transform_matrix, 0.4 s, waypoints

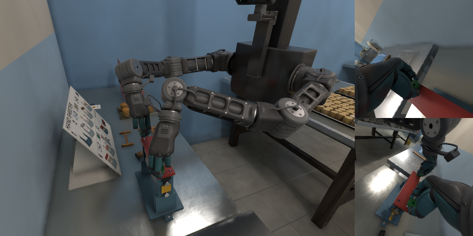R 681 -40 211, 1 1 -100, 26 97 1, 19, tips 15 29 124, 24 63 126, 6 64 125, -10 43 56. L 726 139 194, -1 1 -100, -76 -65 0, 20, tips 15 -29 124, 24 -64 125, 7 -64 125, -10 -43 55. Base. Camera 949 498 588, -54 -69 -48, -80 61 3
right matrix: -0.967 0.256 0.008 0.681 0.256 0.967 0.009 -0.040 -0.006 0.011 -1.000 0.211; gripper: 0.019; thumb: 0.015 0.029 0.124; index: 0.024 0.063 0.126; middle: 0.006 0.064 0.125; ring: -0.010 0.043 0.056
left matrix: 0.653 -0.757 -0.005 0.726 -0.757 -0.653 0.010 0.139 -0.011 -0.003 -1.000 0.194; gripper: 0.020; thumb: 0.015 -0.029 0.124; index: 0.024 -0.064 0.125; middle: 0.007 -0.064 0.125; ring: -0.010 -0.043 0.055
base: 0.000 0.000 0.000

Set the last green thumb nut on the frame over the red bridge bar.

right matrix: -0.967 0.256 0.008 0.681 0.256 0.966 0.014 -0.040 -0.004 0.016 -1.000 0.196; gripper: 0.004; thumb: 0.017 0.046 0.119; index: 0.022 0.053 0.123; middle: 0.006 0.056 0.122; ring: -0.010 0.042 0.056
left matrix: 0.652 -0.758 -0.006 0.726 -0.758 -0.652 0.010 0.138 -0.011 -0.002 -1.000 0.194; gripper: 0.004; thumb: 0.016 -0.043 0.121; index: 0.022 -0.057 0.123; middle: 0.006 -0.057 0.122; ring: -0.010 -0.042 0.056
